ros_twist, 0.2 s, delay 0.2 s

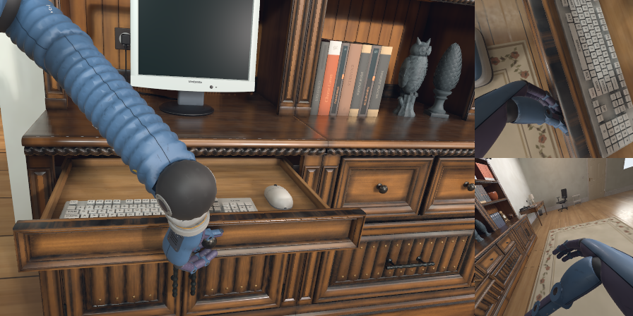R 608 -45 365, 17 82 -54, 97 -25 -8, 116, tips 15 -27 139, 23 111 142, 6 111 142, -11 111 137. L 505 588 34, 64 58 -50, 62 0 79, 22, tips 15 -18 145, 21 -52 143, 5 -57 142, -10 -49 137. Camera 369 -43 455, 25 90 -35, 97 -24 9

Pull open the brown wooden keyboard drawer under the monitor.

right_twist: {linear: {x: 0.000, y: -0.001, z: 0.000}, angular: {x: 0.00, y: 0.00, z: 0.00}}
right_gripper: {position: 0.116}
right_thumb: {thumb_x: 0.000, thumb_y: 0.000, thumb_z: 0.000}
right_index: {index_x: 0.000, index_y: 0.000, index_z: 0.000}
right_middle: {middle_x: 0.000, middle_y: 0.000, middle_z: 0.000}
right_ring: {ring_x: 0.000, ring_y: 0.000, ring_z: 0.000}
left_twist: {linear: {x: 0.003, y: -0.006, z: -0.007}, angular: {x: 0.00, y: 0.00, z: 0.00}}
left_gripper: {position: 0.023}
left_thumb: {thumb_x: -0.003, thumb_y: 0.061, thumb_z: 0.000}
left_index: {index_x: 0.004, index_y: -0.043, index_z: 0.018}
left_middle: {middle_x: -0.001, middle_y: -0.025, middle_z: 0.010}
left_ring: {ring_x: 0.000, ring_y: 0.000, ring_z: 0.000}
